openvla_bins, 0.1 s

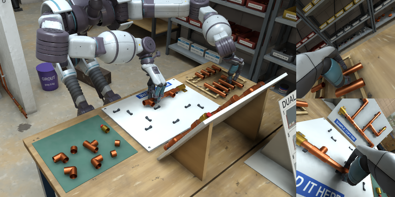R 24 0 1352, -20 88 44, 60 46 -65, 9, tips 21 37 153, 23 78 154, 9 55 79. L 470 -105 1545, -4 82 57, -73 37 -58, 14, tips 21 -34 153, 23 -82 155, 8 -54 93. Base. Camera 1607, 4 -82 -57

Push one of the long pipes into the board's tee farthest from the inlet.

128 128 128 129 128 127 0 128 128 128 128 128 128 128 128 128 128 128 128 128 128 128 29 128 127 128 128 129 128 128 128 128 128 128 128
